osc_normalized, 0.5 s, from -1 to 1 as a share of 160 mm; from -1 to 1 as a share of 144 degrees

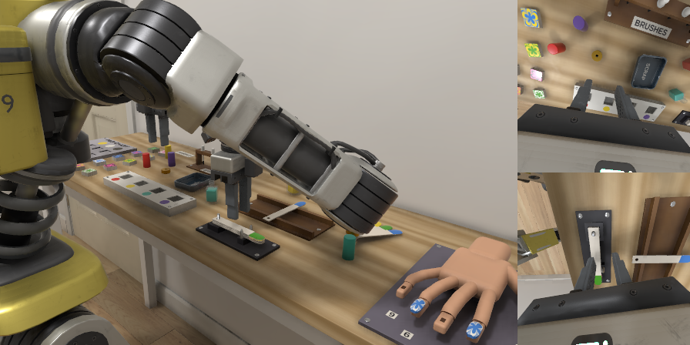R 301 -130 57, 0 0 -100, 100 9 0, 30. L 428 248 110, 0 0 -100, -7 -100 0, 42. Base. Camera -247 -576 377, 76 56 -33, 59 -81 1

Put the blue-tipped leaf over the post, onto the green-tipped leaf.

[0.402, -0.106, 0.010, -0.002, 0.001, 0.315, 0.45, 0.176, 0.096, -0.316, -0.001, 0.002, -0.008, 0.24, 0.000, 0.000, 0.000]
